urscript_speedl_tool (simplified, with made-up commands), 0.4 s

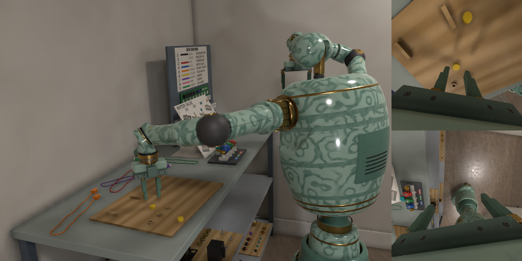R 476 205 1658, 0 100 0, 100 0 -5, 110. L -180 477 1086, -1 100 1, 94 0 35, 35. Base. Camera 537, -1 23 97, 100 6 0

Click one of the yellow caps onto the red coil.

right: speedl(in_tool([0.000, 0.000, 0.000, 0.00, 0.00, 0.00]), a=5)
right: rq_move(0)
left: speedl(in_tool([-0.003, -0.007, 0.026, -0.02, 0.01, -0.02]), a=5)
left: rq_move(174)
set_base([0.000, 0.000, 0.000])
